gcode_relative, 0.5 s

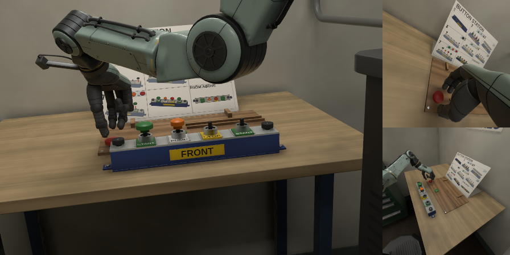R 611 351 56, 0 0 -100, 89 -46 0, 42, tips 19 25 148, 31 87 150, 8 87 149, -13 49 79. Base. Camera -371 326 331, 94 -16 -29, -19 -98 -7

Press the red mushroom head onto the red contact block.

G91 G1 X9.6 Y1.6 Z-16.3 A0.0 B0.0 C0.0 S41.0
